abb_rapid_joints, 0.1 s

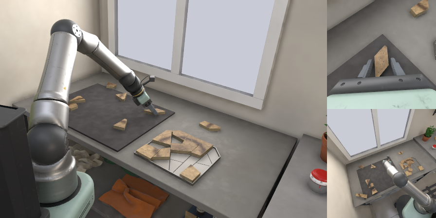R joints -20 48 -34 97 -17 20 73, 657 -155 29, 32 -50 -80, -85 -53 0, 53. Torso joints 532. Base. Camera -553 -440 685, 87 17 -46, 22 -97 6
MoveAbsJ [-19.7,47.7,-34.0,97.1,-17.4,20.0,73.1], vmax, fine, tool0;
g_MoveTo 53.0;
Set_torso [531.8];
Set_base [0.0,0.0,0.0];

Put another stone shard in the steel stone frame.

MoveAbsJ [-19.1,46.4,-33.2,97.1,-19.2,21.1,73.9], vmax, fine, tool0;
Set_base [0.0,-0.1,0.0];
